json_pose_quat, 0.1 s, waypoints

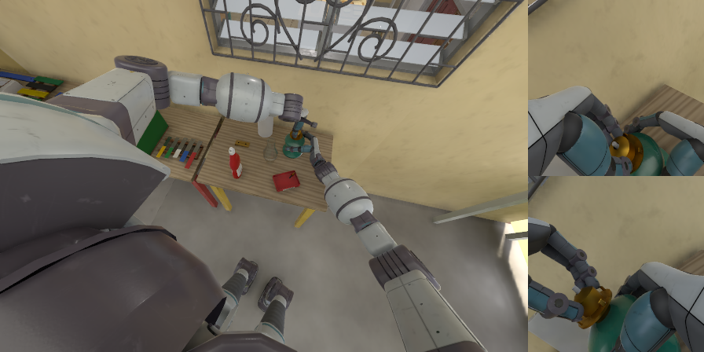R 724 205 83, 3 96 -27, 100 -3 0, 98, tips 21 -8 153, 29 112 155, 5 109 155. L 720 209 164, -1 2 -100, -99 -11 1, 30, tips 26 -32 153, 31 -85 155, 9 -79 154. Base. Camera 130 34 835, 39 24 -89, 52 -85 0
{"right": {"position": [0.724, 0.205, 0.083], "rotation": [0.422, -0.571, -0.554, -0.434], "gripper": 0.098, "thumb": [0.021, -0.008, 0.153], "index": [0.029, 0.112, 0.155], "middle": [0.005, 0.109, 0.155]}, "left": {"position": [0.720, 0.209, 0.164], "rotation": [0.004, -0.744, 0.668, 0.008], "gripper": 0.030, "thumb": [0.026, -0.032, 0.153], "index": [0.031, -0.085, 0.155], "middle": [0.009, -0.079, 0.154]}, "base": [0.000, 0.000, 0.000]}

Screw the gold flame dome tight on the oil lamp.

{"right": {"position": [0.723, 0.209, 0.083], "rotation": [0.431, -0.565, -0.556, -0.431], "gripper": 0.083, "thumb": [0.025, 0.029, 0.157], "index": [0.029, 0.081, 0.153], "middle": [0.006, 0.094, 0.153]}, "left": {"position": [0.720, 0.205, 0.164], "rotation": [-0.005, -0.593, 0.805, 0.002], "gripper": 0.003, "thumb": [0.021, -0.050, 0.149], "index": [0.033, -0.071, 0.153], "middle": [0.008, -0.076, 0.153]}, "base": [0.001, 0.000, 0.000]}
